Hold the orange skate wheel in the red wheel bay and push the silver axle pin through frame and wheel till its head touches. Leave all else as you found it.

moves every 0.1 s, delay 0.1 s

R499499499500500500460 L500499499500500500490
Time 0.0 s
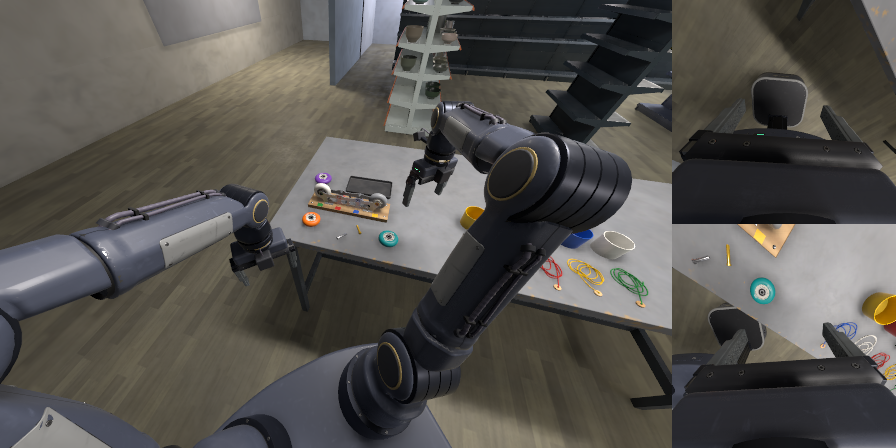C548 R565615378500600500590500543110e559542301 L460630324500600500590500543110e434540257

R497499499500500501460 L501501505501502500500
R493500498499499502460 L502504514503505500500
R488501498498499503500 L505507527504509500500
R483502498497498505460 L508510541506514500500
R480503499497498506463 L510513549508516500500
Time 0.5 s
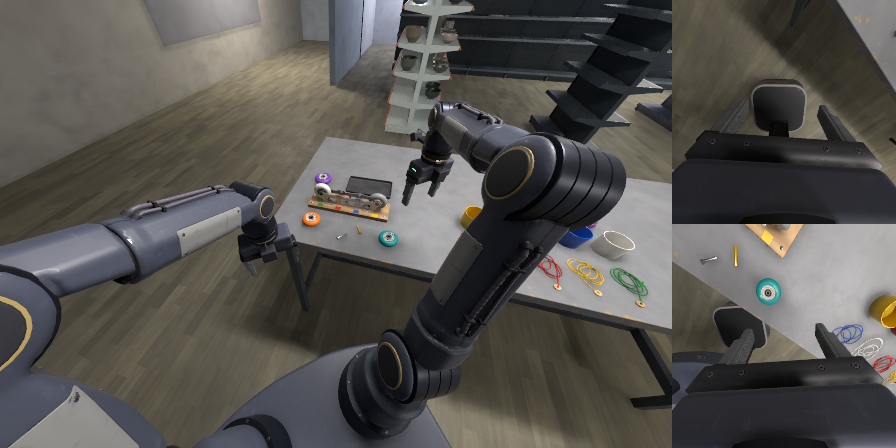C548 R560615378495600497589506545074e559542302 L462633336500600505595498530100e436543266

R479503499497498506500 L510514551509516500500
R478503498497498506500 L510513551509517500500
R478502498497498506500 L511512551508517500500
R478503498496498506500 L511513553508517500500
R479503498496498506500 L512513553509517499500
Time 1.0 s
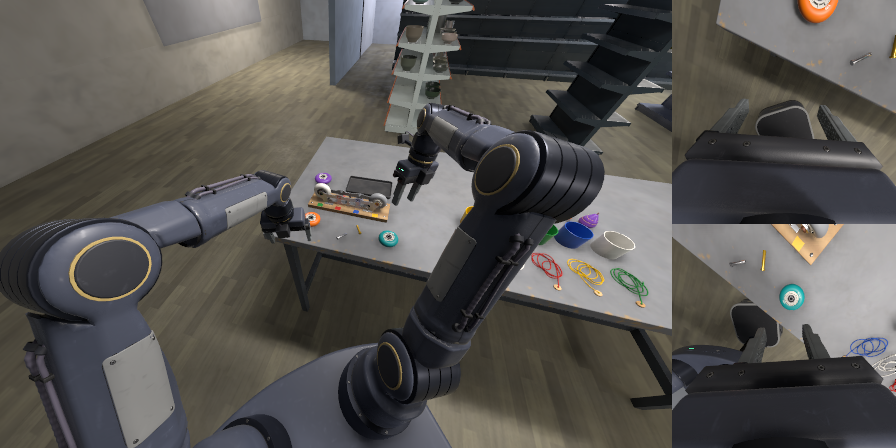C548 R549617378484598490586519547052e558544306 L468641365504598519600496499100e440555285

R478503498497498507500 L511513553509518499500
R479502498497498507500 L511512550509517500500
R479502498497498506500 L511512550509517500500
R479502498497498506500 L512512551509517500500
R482502498497498505500 L509510543507514500500
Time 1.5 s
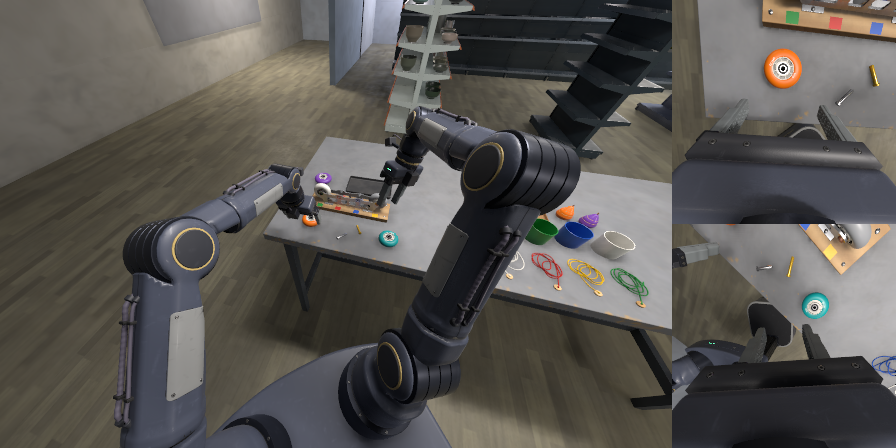C548 R537619377473595483581532549052e556545310 L475648393512594530594498467100e443575302

R487501498498499504500 L507508531506510499500
R492500498 L504503517504506499500
R497499498499500501500 L501500506
hold
hold
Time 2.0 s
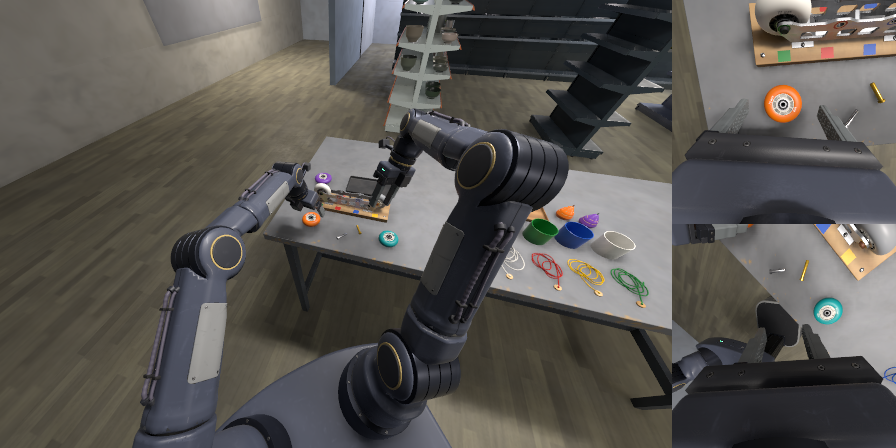C548 R534620377470593480579536549052e556546312 L477651402517593534590500457100e446586307

hold
hold
R499499498
R499498497 L500498497
hold
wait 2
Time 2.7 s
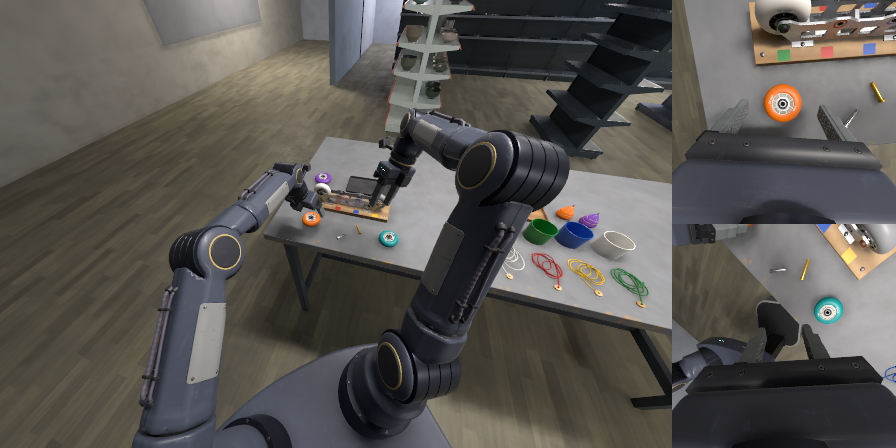C548 R534620377470593480579536549052e556546312 L477651402516593534590500457100e445585307

L499504500
L500510501
L501518502
L501523502501500501500
L501522502
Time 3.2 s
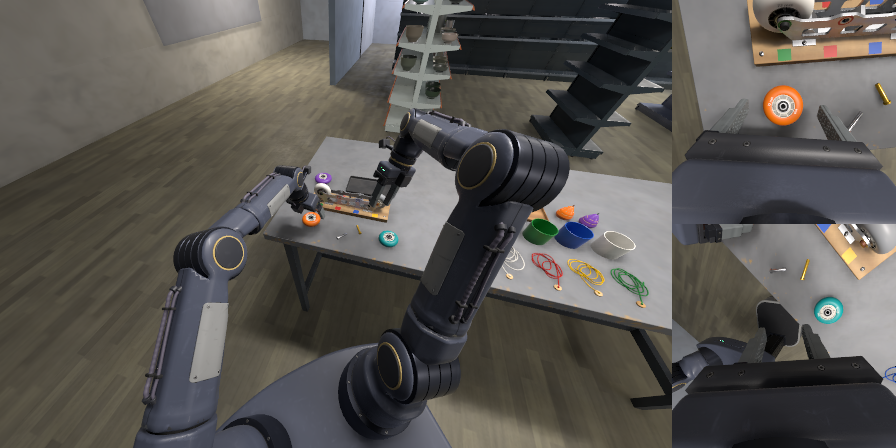C548 R534620377470593480579536549052e556546312 L477657403516593534590500457100e446589309

L501518501
L500512500
L500507498
L500502498
hold
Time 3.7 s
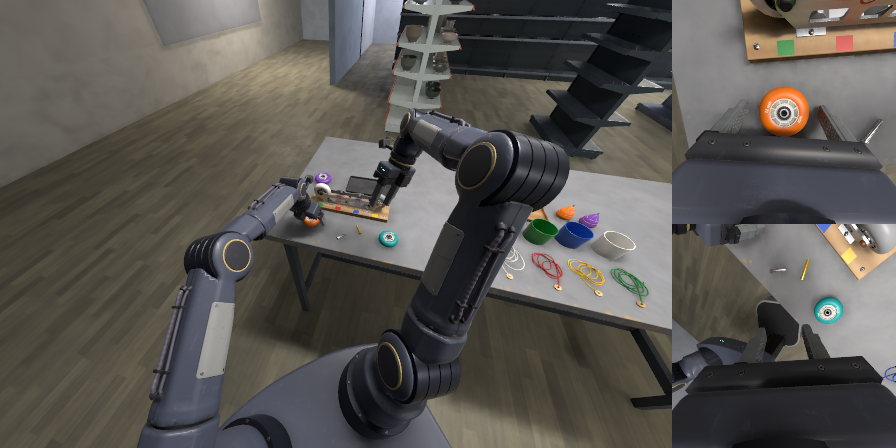C548 R534620377470593480579536549052e556546312 L477664404516593534590501457100e447592310

L499499499500501500460
L499499499500501500460
L500499498500500499460
hold
L500499499500500500462
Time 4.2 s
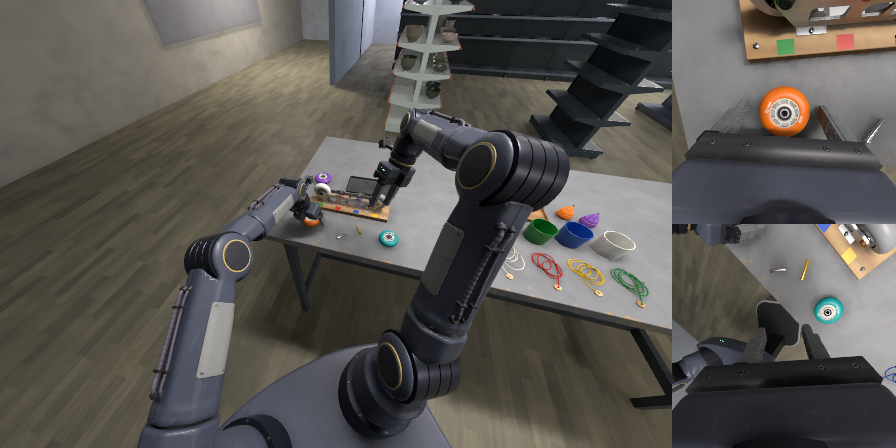C548 R534620377470593480579536549052e556546312 L477664404516593534590500457086e446592310

hold
hold
hold
R498499499 L499498498
R490501499499499502500 L499492498
R481502498498498505500 L499485498501500500500
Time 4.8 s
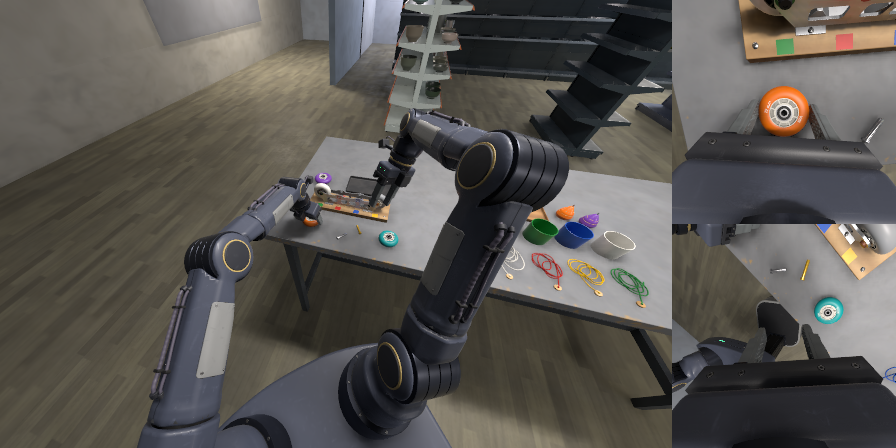C548 R532620377469593480579537549052e555546312 L477664404516593534590500457071e446592310

R468504498495497509500 L498478493503501499500
R458505498493496513500 L495475486505503497500
R452506498492495514500 L491474478508505495500
R453506497493495514500 L489477470510507494500
R452506497493496514500 L488478466511508493500
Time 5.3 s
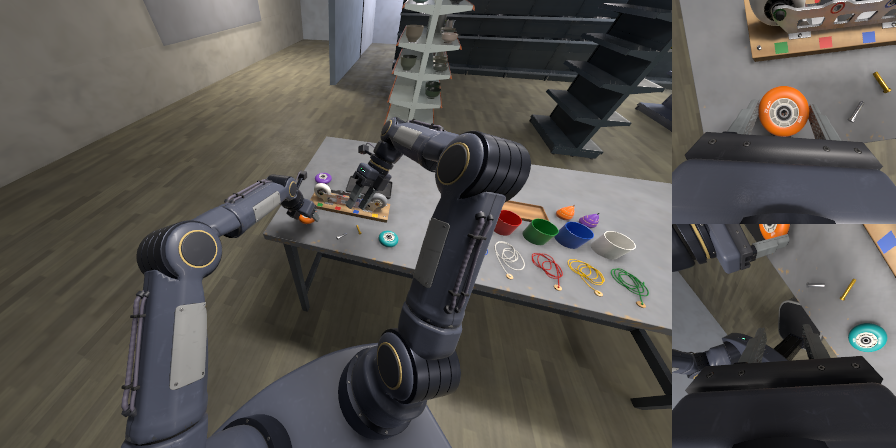C548 R510623376452581466564559549052e552552322 L474652395524587544587501450071e434574300

R452506498492496514500 L488479466511508493500
R452506499492495515500 L488479466512508493500
R454506498493496515500 L489480466512508493500
R453505498492496515500 L488479465512508493500
R456504498493496513500 L489480468510507493500
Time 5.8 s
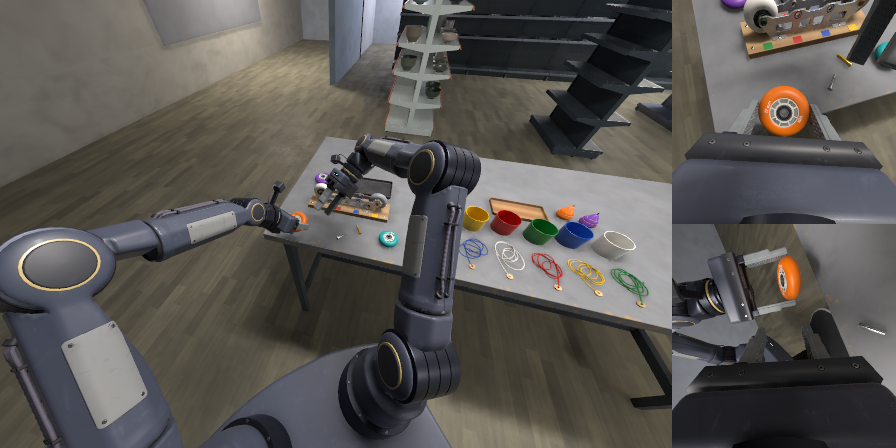C548 R485627376436559450541581542052e546563336 L468640377542571557579503439071e411562282

R466504498495497510500 L491484475508506495500
R477502498496498507500 L494489482506505496500
R489500499498499504500 L498494490
R496500499 L499497497501501499500
R500499499 L501498499
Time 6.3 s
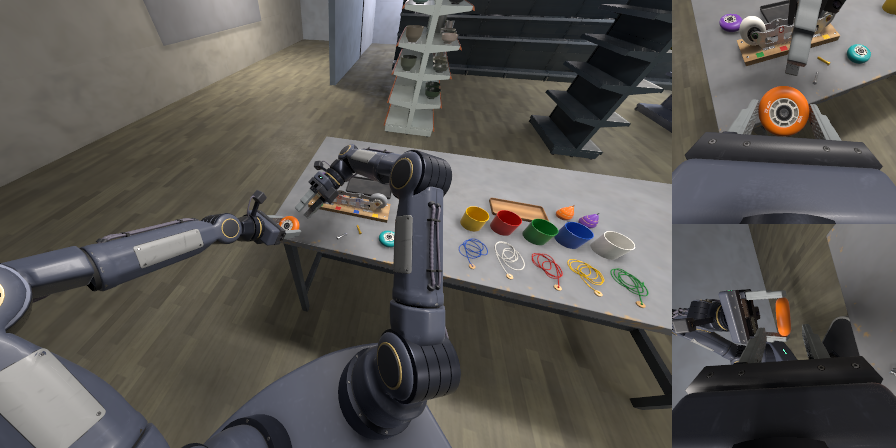C548 R474628376432548444530587538052e542570342 L465635369550563560575504434071e400564274

hold
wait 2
L500500499
R501500499
L500500499
hold
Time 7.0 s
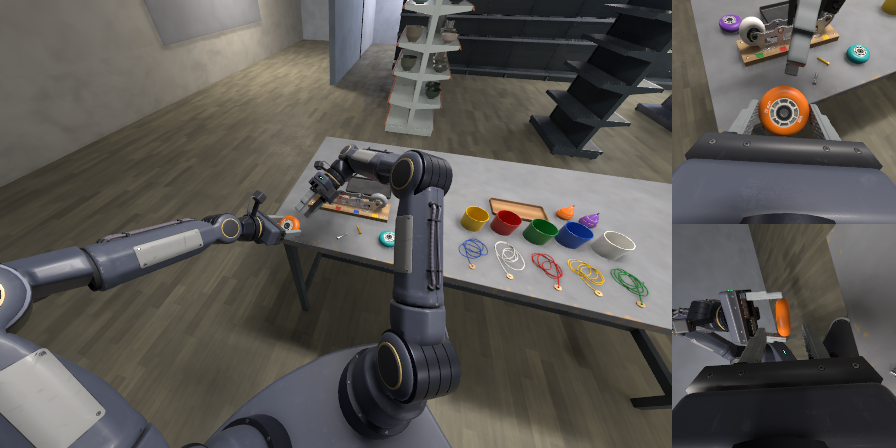C548 R474628376432548444530587538052e542570342 L465636369550563560575504434071e400564274

L500499499
hold
R498500498
R496502496
R492504493 L500499499
R489506490500500501500
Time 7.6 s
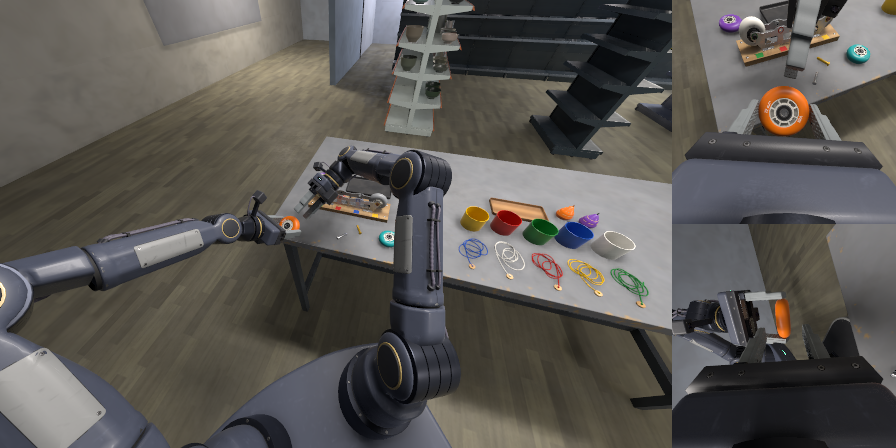C548 R472630375432548444530587538052e542569342 L465636369550563560575504434071e400564274

R488507489
R490506490
R492505493
R495503495
hold
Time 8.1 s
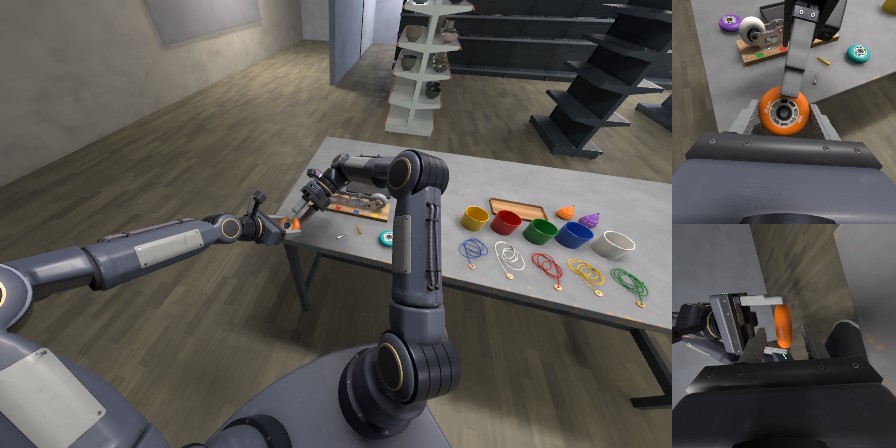C548 R467633371432547444529588538052e541569342 L465636369550563560575504434071e400564274

R499499498
hold
R500499499500500500460
R500500499500500500460
R500500499500500500460
hold
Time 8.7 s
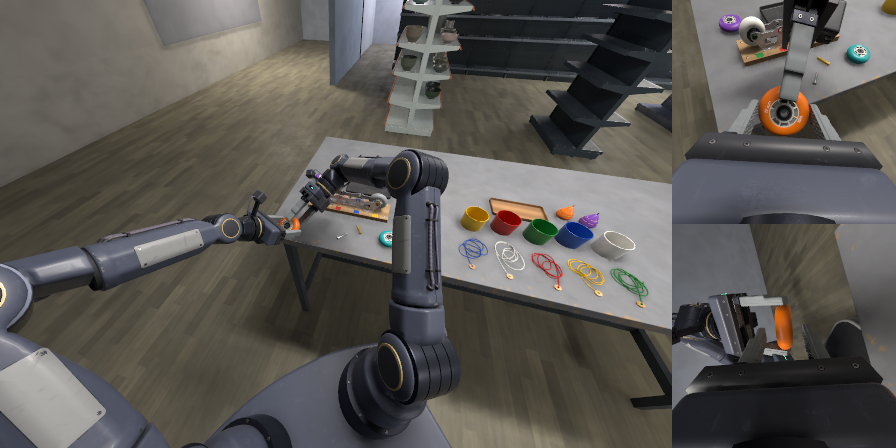C548 R467633370432547444529588538043e540569342 L465636369550563560575504434071e400564274

R500499498500500500474
hold
hold
R500499499
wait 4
L500499499500500500521
hold
hold
hold
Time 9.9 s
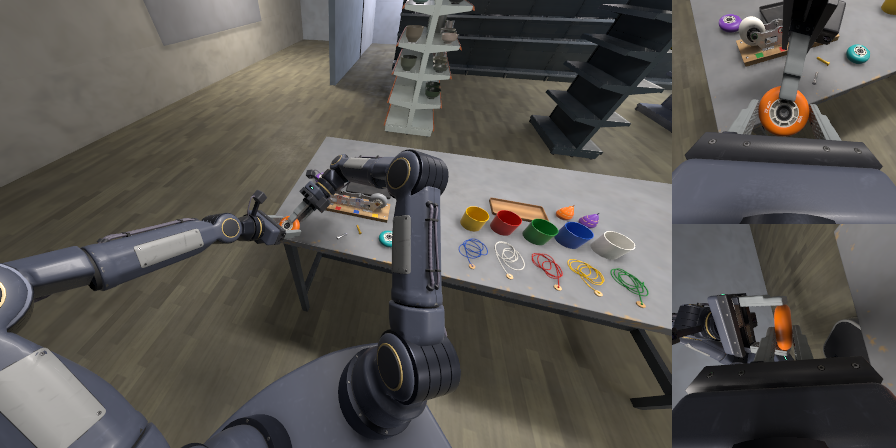C548 R467633371432547444530588538023e541569342 L465636369550563560575504434071e400564274

hold
hold
hold
hold
R502497500 L499498498
R506495503 L498495496
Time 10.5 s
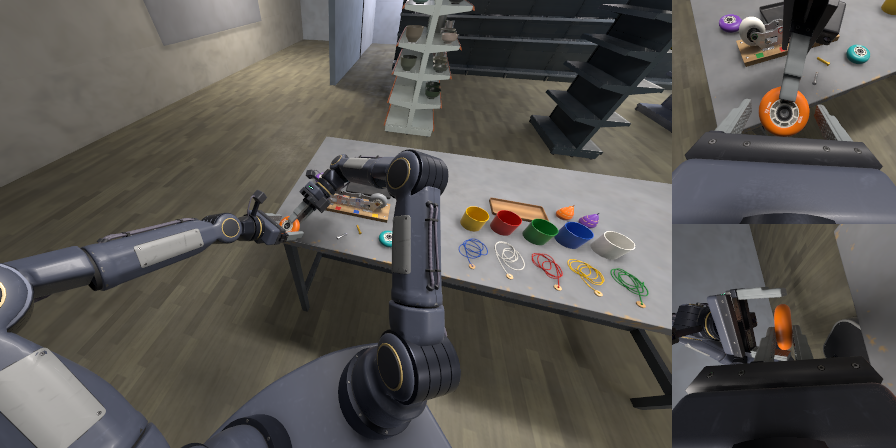C548 R467633371432547444530588538023e541569341 L465635369550563560575504434092e400564274

R511494508503499499500 L497492493
R516493514506498497500 L495488492
R519494519510497496500 L498489493
R520497522513496494500 L505495496500501500500
R519498524515495493500 L513503501499503500500
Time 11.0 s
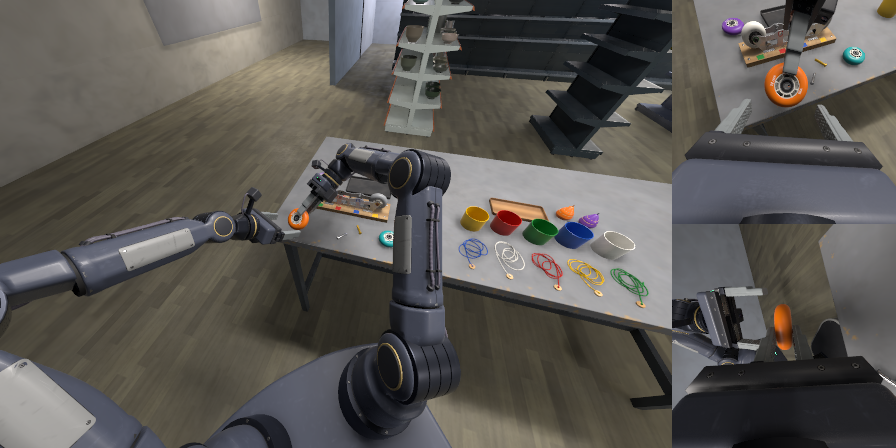C548 R476630379437559449533579551023e541569341 L465631367550563559574504433092e399561270

R519499525516494493500 L520509506499504500500
R519499524516494493500 L523512508499504501500
R520499525517495493500 L525513508499504501500
R520498524516495493500 L524513507499504500460
R519497525516495493500 L524513507499505500460
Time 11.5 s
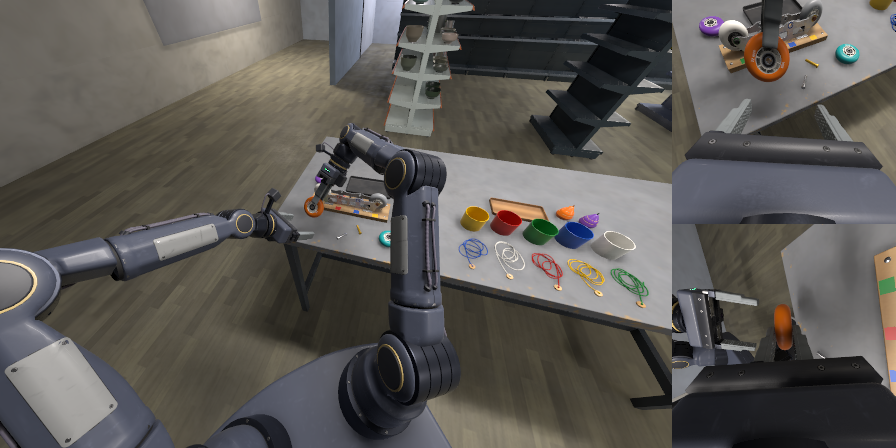C548 R486630394451580464535555575023e539568341 L477638371554565554569502428092e405566281

R519498525516495493500 L523512508500505500460
R519498525516495493500 L523512508500504500500
R520497525516495493500 L524513508499504500500
R520497525516495493500 L524513507499504500500
R519496526516495493500 L524512507499504500500
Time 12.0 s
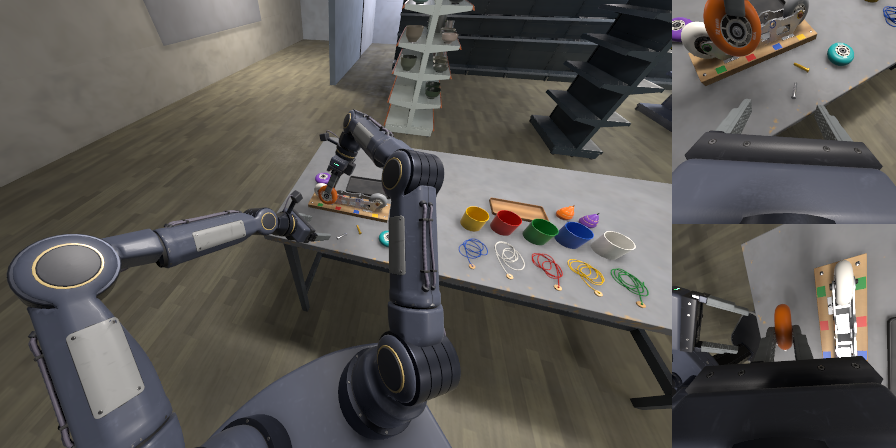C548 R497630408465593486532525591023e538568340 L490645376559566548562501422086e411574292

R519496526516495493500 L523512508500504500460
R517499525514496494500 L522512508500504500460
R515503525512497495500 L524513507499504500468
R511506522507498497500 L520511506499504500500
R506506516503499499500 L515508504500503500500
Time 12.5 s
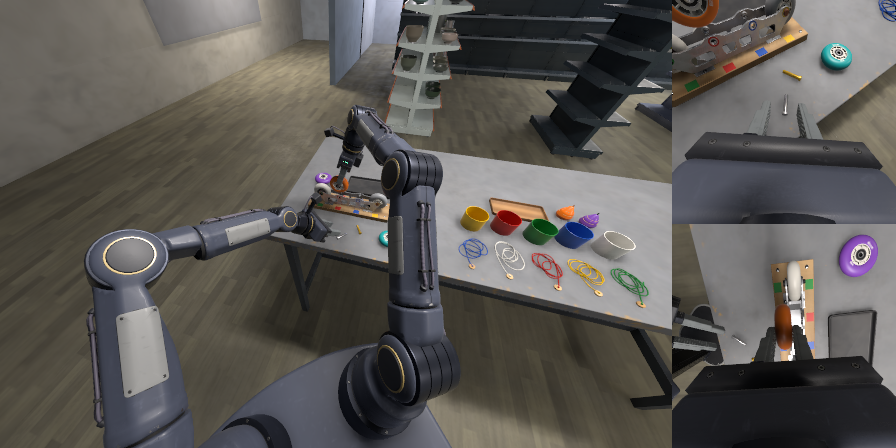C548 R506631423475597506527501596023e537570342 L503653381562567542556500417026e419583301

R502505508 L508503502
R500501502501500500500 L504500500
L500499499500500500500
hold
hold
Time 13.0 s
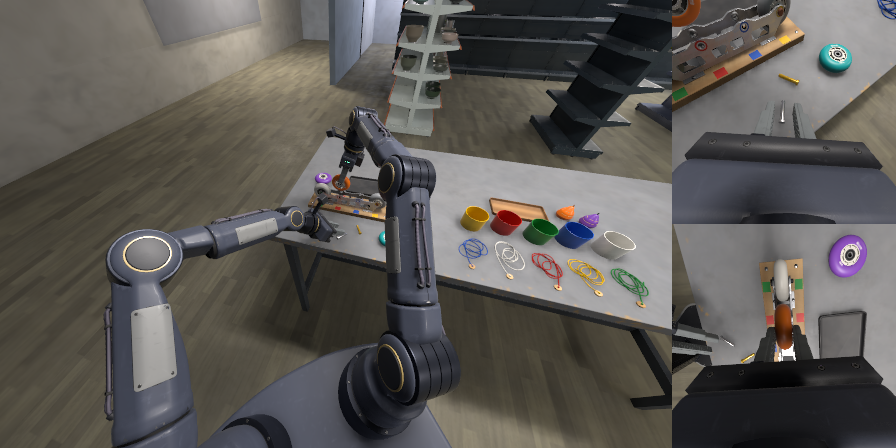C548 R507632425475597507527500596023e536572344 L505654381562566541555500416026e421584302

hold
hold
R499499498 L499498498
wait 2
R499498498
L500499499
R500499498
R500503498 L501503500
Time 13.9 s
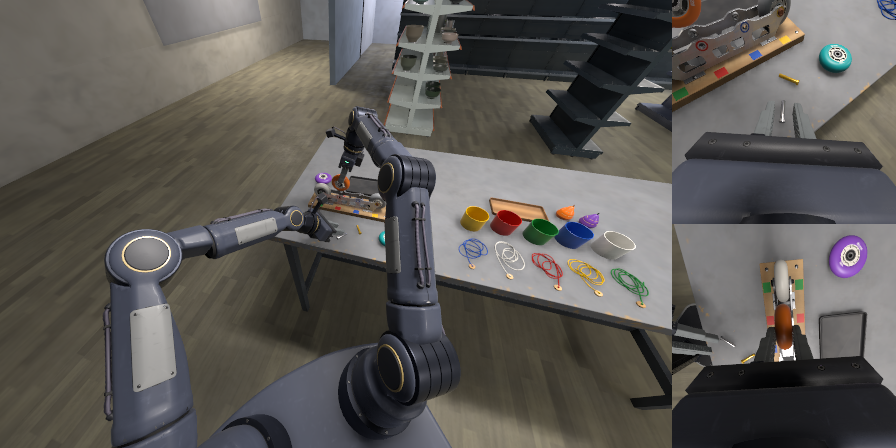C548 R506632425475597507527500596023e536572344 L505653381562566541555500417026e421584302

R499507498 L502507500
R499512499 L504511501500501501500
R499517499 L504514502
R499519499 L504515502
R499517499 L502512501
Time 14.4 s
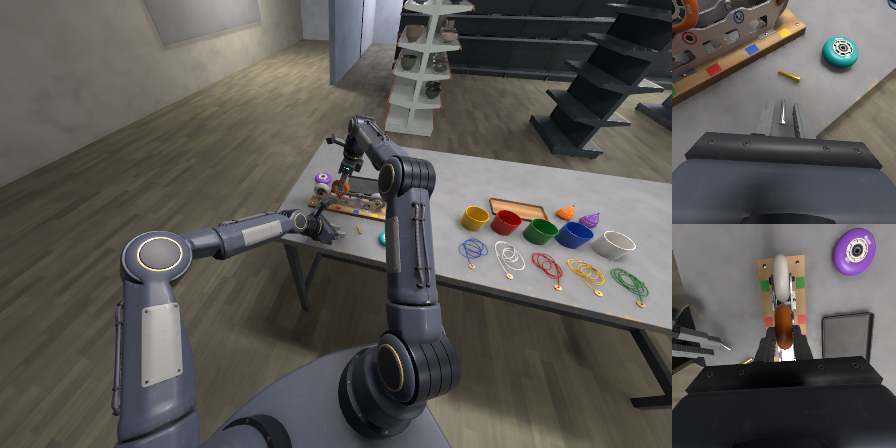C548 R506640425475597507527500596023e537574344 L507660383562567540554500416026e423588305

R500514498 L501509499
R500511498 L500507499
R499509498 L500505499
R499505498 L499503499
hold
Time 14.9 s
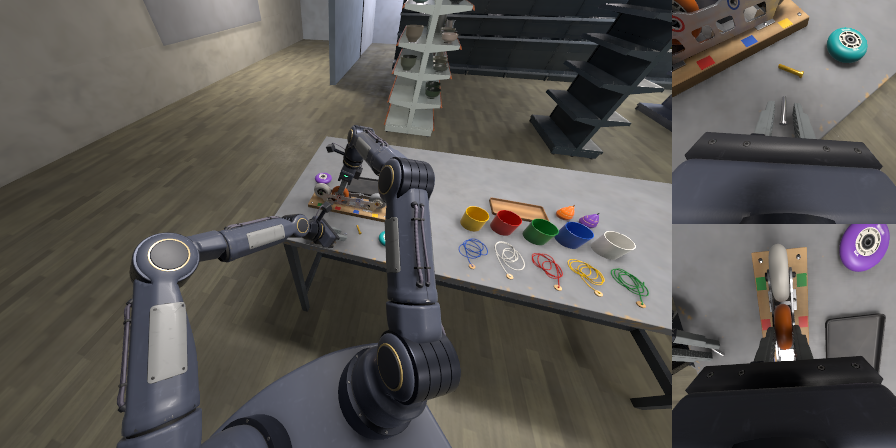C548 R506646425475597507527500596023e537575345 L507664383562567540554500416026e423591306

R500499498
L500499498500500500474
hold
hold
hold
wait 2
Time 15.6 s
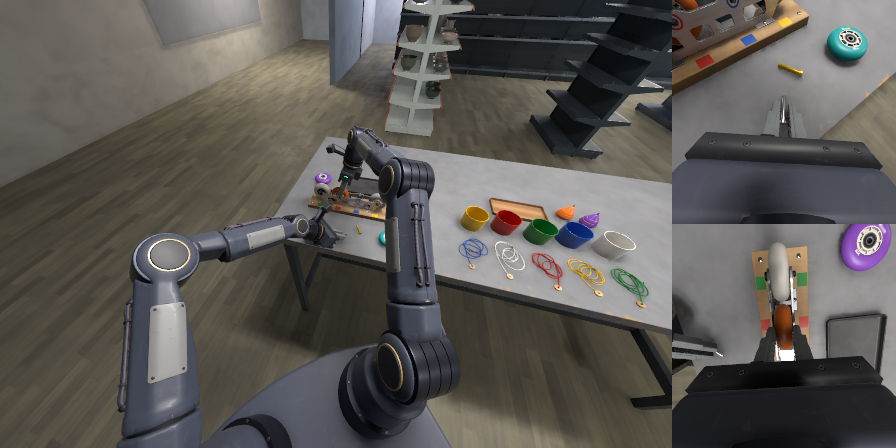C548 R506646425475597507527500596023e537575345 L507664383562567540554500416007e424591306

hold
L499494499
L499488500
L500482502500498499500
L499480506500495499500
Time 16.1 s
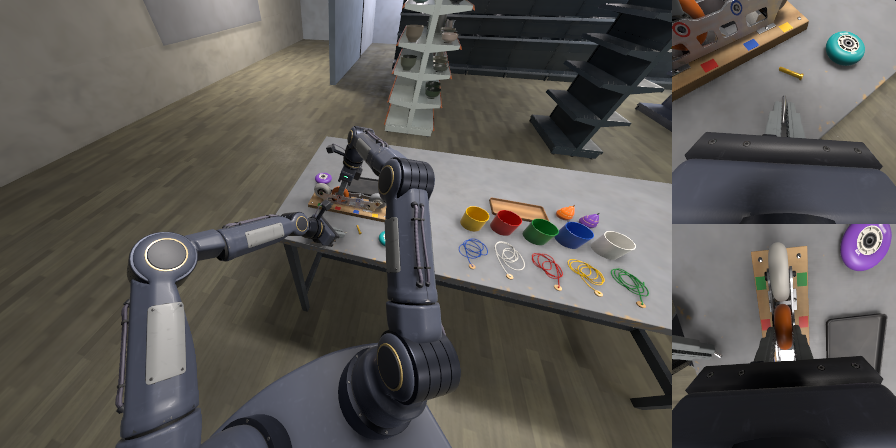C548 R506646425475597507527500596023e537575345 L507660384562567541555500417007e424589305

L498483512500490499500
L497489518500486498500
L496492521500485497500
L496494521500484497500
L495494521500483497500
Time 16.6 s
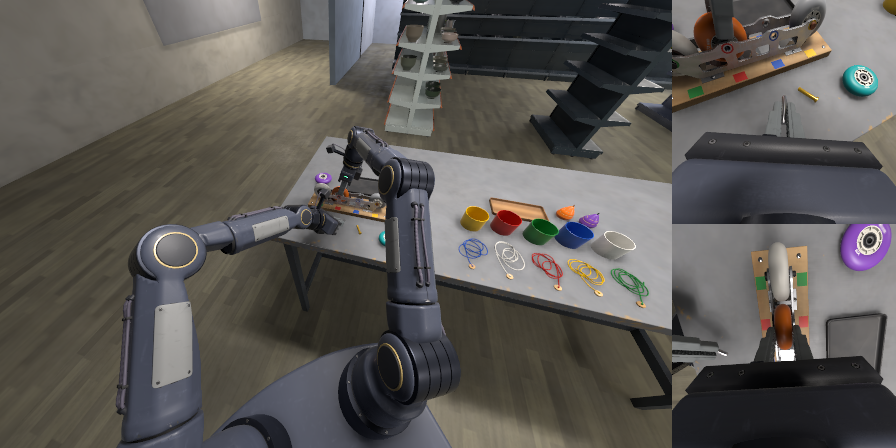C548 R506646425475597507527500596023e537575345 L505655394553565555574497432007e433582304

L496493521500483497500
L495493521499484498500
L495494521499483498500
L495494521500483497500
L495494520500484497500
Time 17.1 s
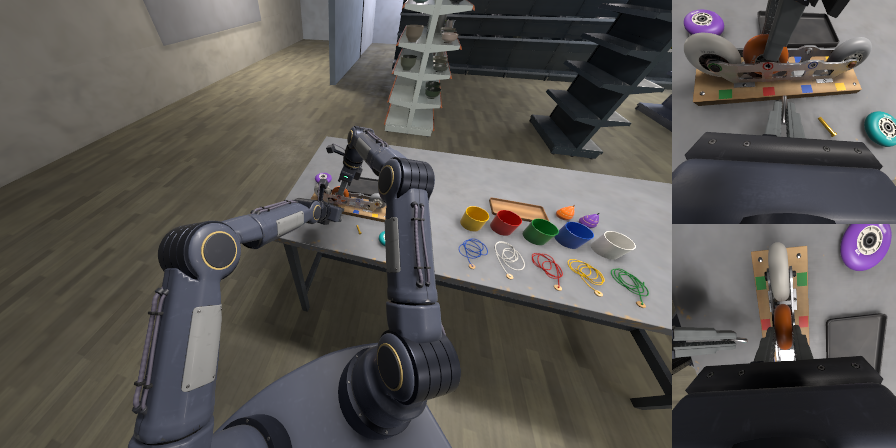C548 R506646425475597507527500596023e537575345 L503652406537563568591491459007e450578303

L497494519500487498500
L499495517500490499500
L500497512
L500499506500498500500
L499499502
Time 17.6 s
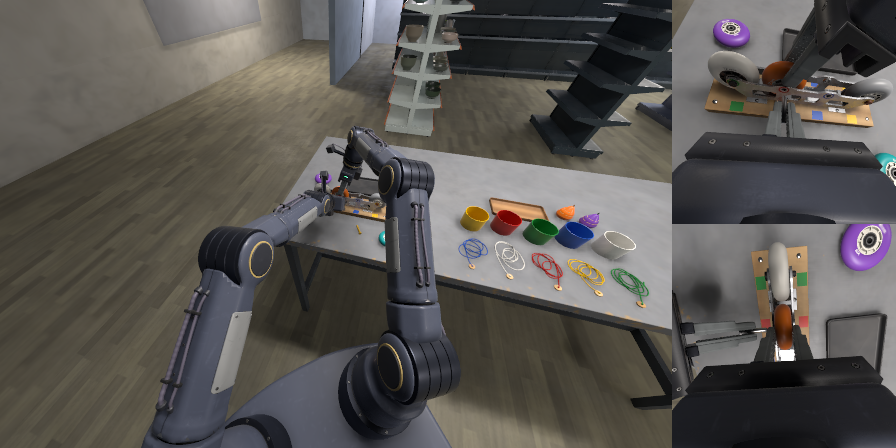C548 R506646425475597507527500596023e537575345 L502650414528563572596489473007e461582304

hold
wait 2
L500499500501500500500
L501498502501500499500
R500499498 L501498503
L500499503
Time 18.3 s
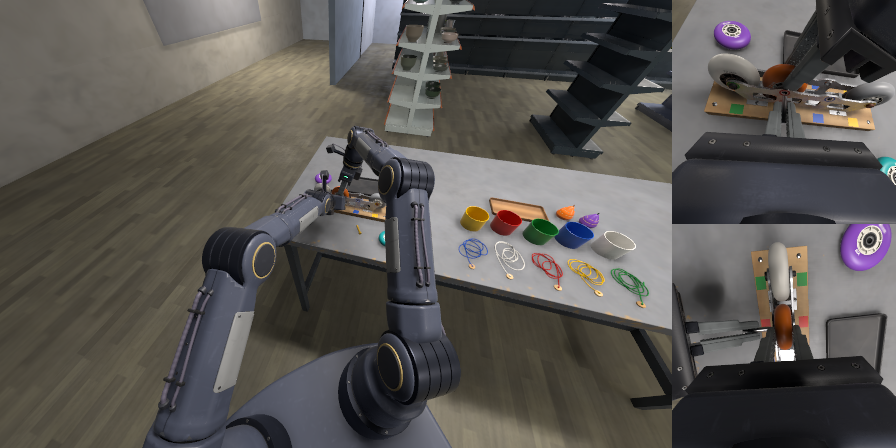C548 R506646425475597507527500596023e537575345 L503650416528562573596489473007e461583304

L501499503
L501499502
L501498503
R499499498 L501499503
L501499502
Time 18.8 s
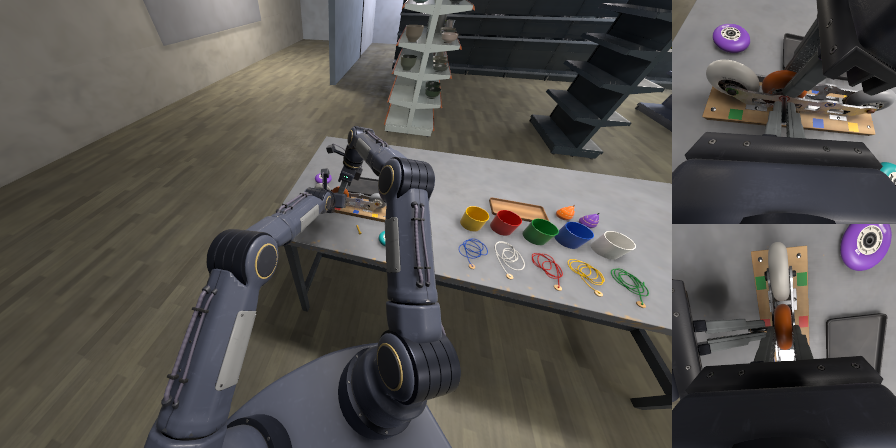C548 R506647425475597507527500596023e537575345 L503650418528562573596488473007e462586306

hold
hold
hold
L500499498500500500512
hold
hold
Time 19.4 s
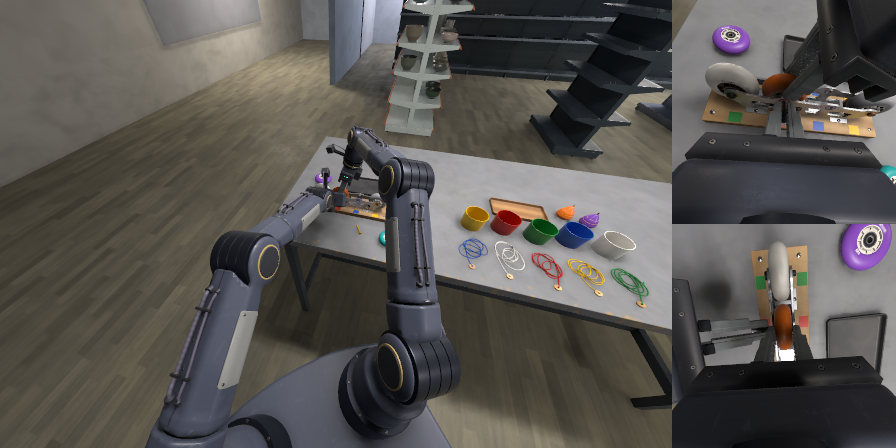C548 R506647425475597507527500596023e537575345 L504650419528562573596489473007e462587306

hold
hold
hold
L498500495
L496502487
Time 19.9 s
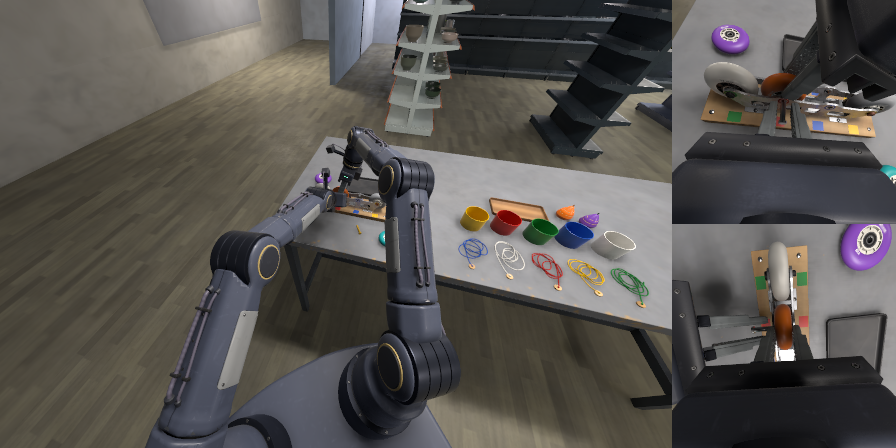C548 R506647425475597507527500596023e537575345 L503650418528562573596489473019e462586306

L495503481
L494503479
L496503484500500500481
hold
L500500498
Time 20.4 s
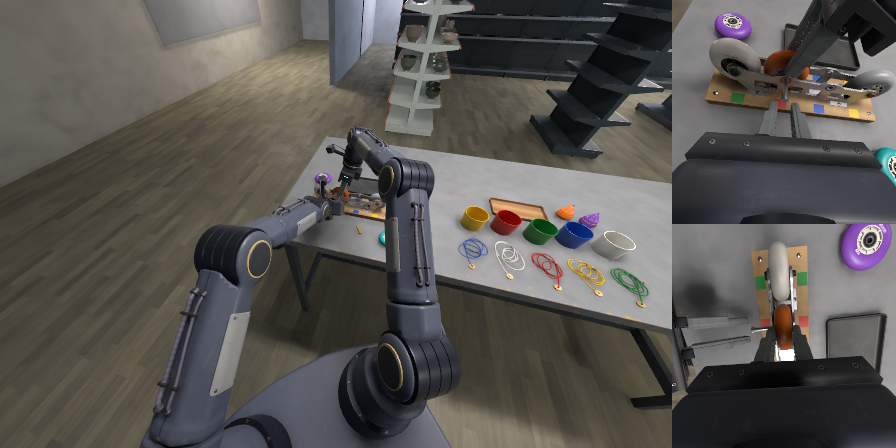C548 R506647425475597507527500596023e537575345 L502652410528562573596489473012e461579302

hold
hold
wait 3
L500499500
L501499502
L501499503
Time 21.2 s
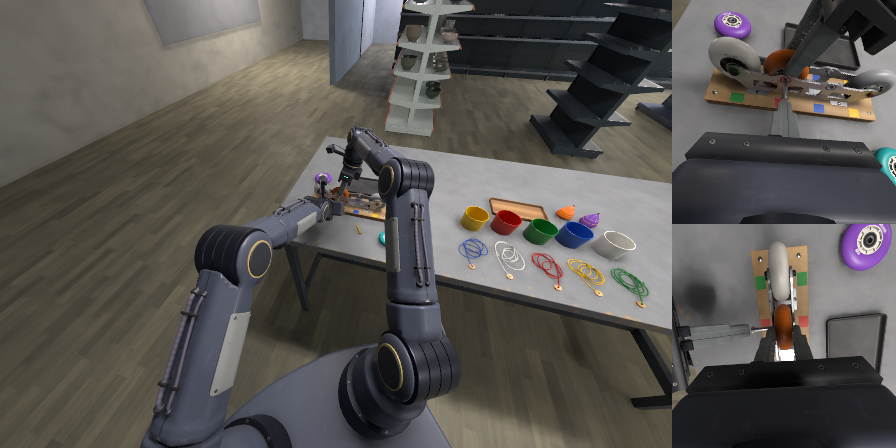C548 R506647425475597507527500596023e537575345 L502652411528562573596489473000e461580303

L501498504
L501498505
L501499505
L501499505
L501498506
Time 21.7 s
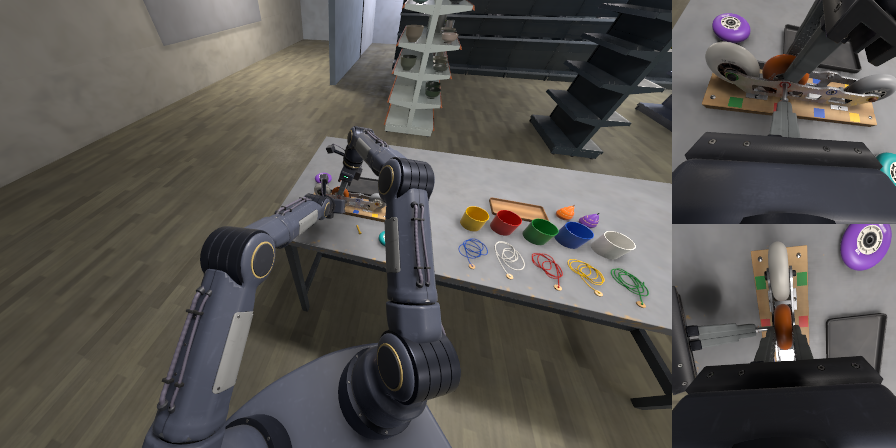C548 R506647425475597507527500596023e537575345 L503653414528563573596488473000e461582304

L501499505
L501498505
L501498507
L501498508501500500500
L502498508
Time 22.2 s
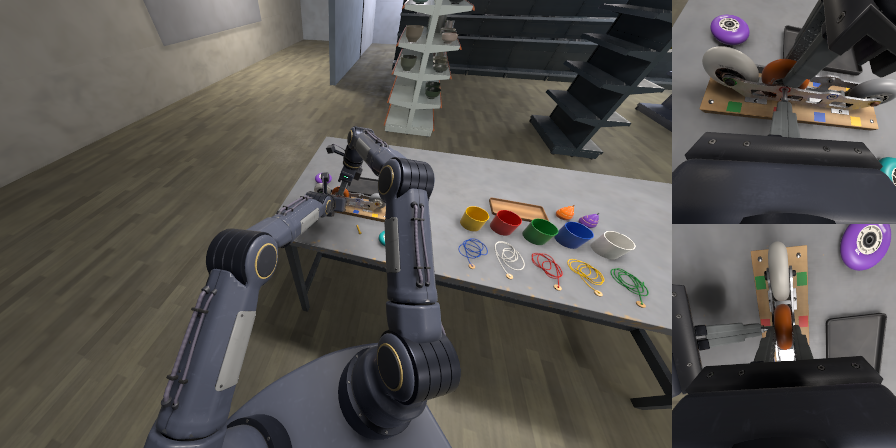C548 R506647425475597507527500596023e537575346 L503653416528563572596489473000e462586306

L502498507
L501498507
L501498506
L501498505
hold
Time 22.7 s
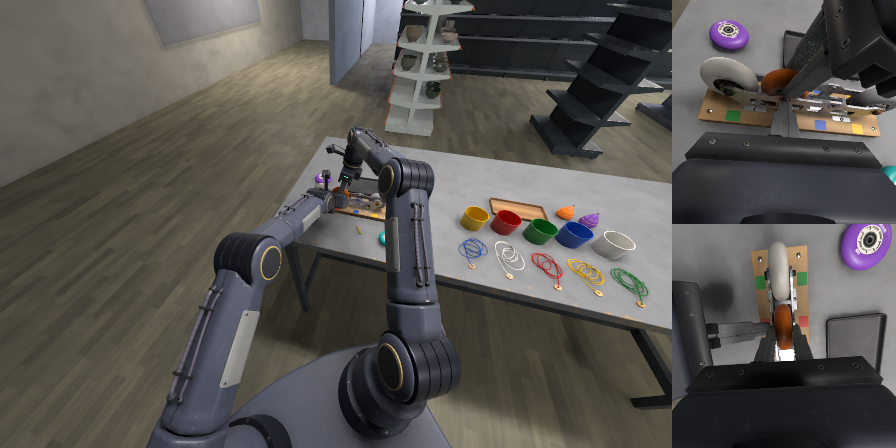C548 R506647425475597507527500596023e537575346 L504653419528563572596489473000e462589307

hold
hold
L500497499
R499499498500500500519 L498497493502500500540
L495497481501500500540
L491494471500500500540
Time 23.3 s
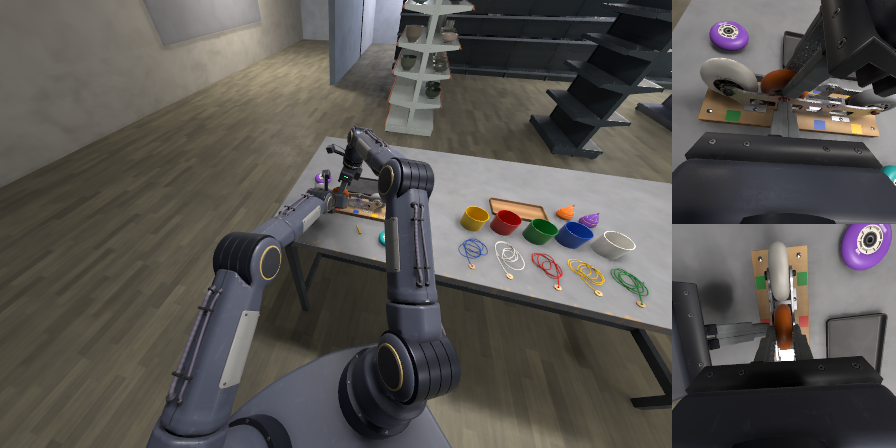C548 R506647425475597507527500596023e537575345 L503653417528563573596489473000e462584305

L490488465500500500540
L490485463500500500540
L489483462500500500540
R501498499 L489483463500500500540
R501494499 L492486471500500500540
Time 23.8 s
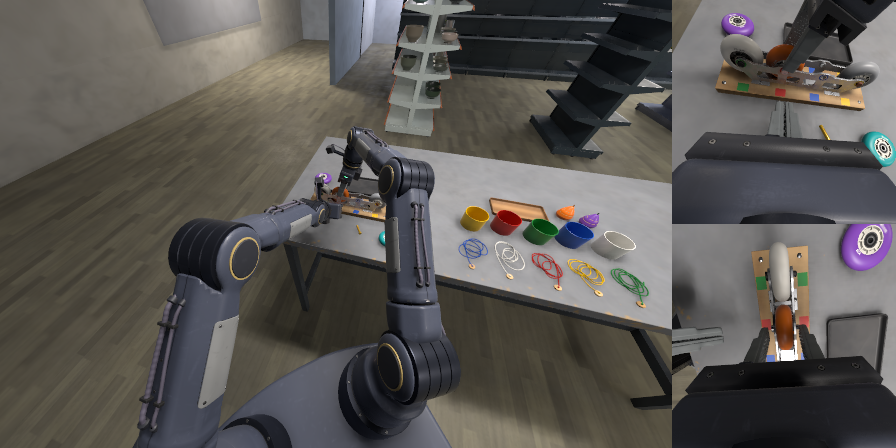C548 R506647425475597507527500596042e537575345 L498646398528562573596489473016e458564293

R502489498500500500528 L495491479499500500537
R504481496 L497495489
R506474494 L499498496500500500500
R508470489e502484489
R508470485
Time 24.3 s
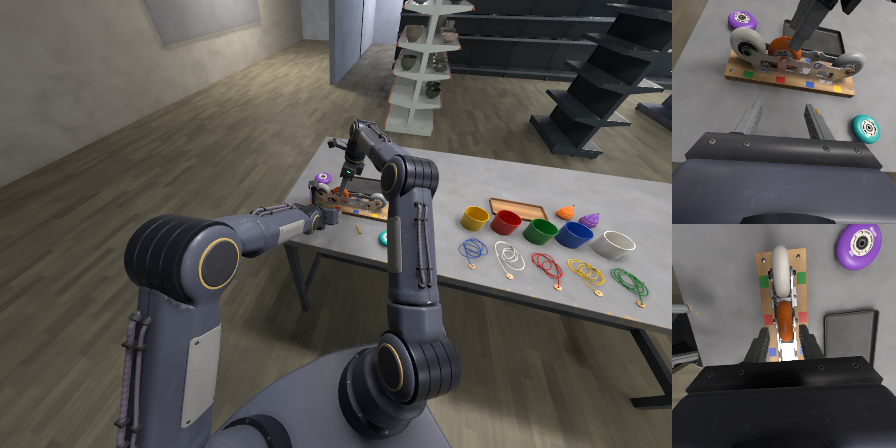C548 R508638424475597507527500596046e538570342 L496643391528563573596489473060e457560289

R506475486 L499498498
R504483489
R502492494
R501497497
hold
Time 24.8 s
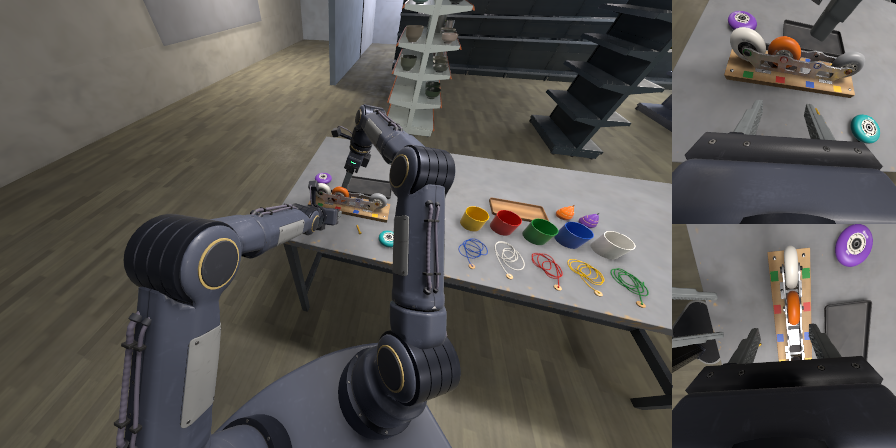C548 R511628419475597507527500596070e540564338 L496642391528563573596489473060e457559289

hold
hold
hold
hold
hold
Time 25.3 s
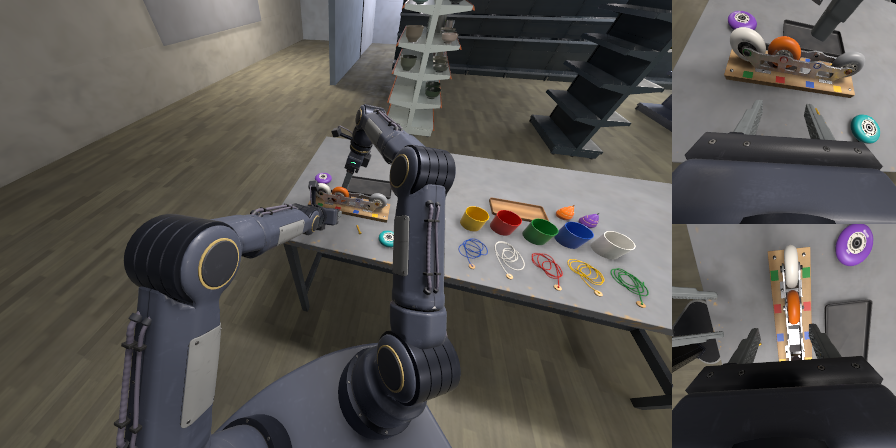C548 R511628419475597507527500596070e540564337 L496642391528563573596489473060e457559289

hold
hold
hold
hold
hold
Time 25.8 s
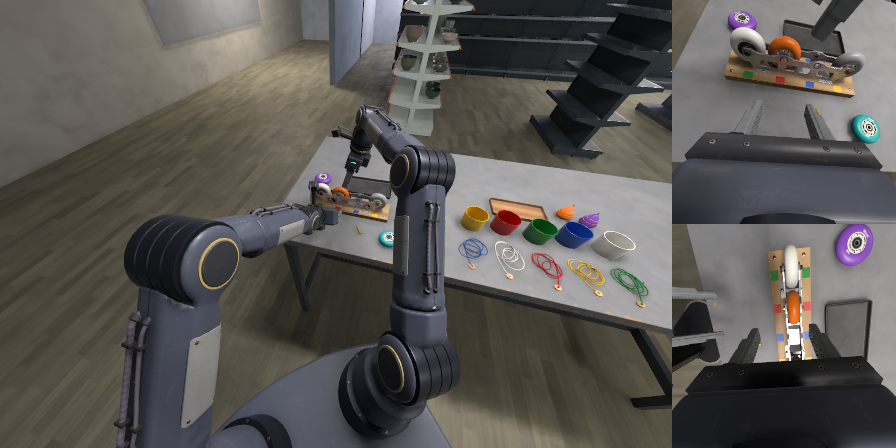C548 R511629419475597507527500596070e540564337 L496642391528563573596489473060e457559289

done
